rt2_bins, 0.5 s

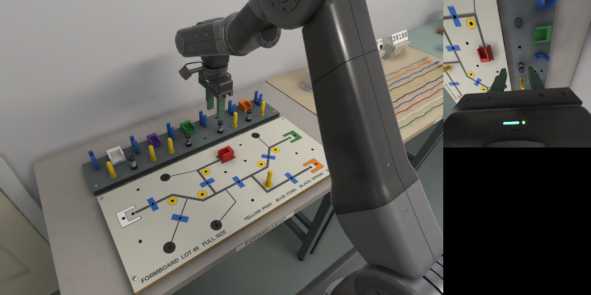R 667 -58 107, -1 0 -100, 100 -1 -1, 46. Base. Camera 100 306 591, 60 -41 -69, -55 -83 2

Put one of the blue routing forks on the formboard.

0 180 131 105 128 128 128 149 128 128 128
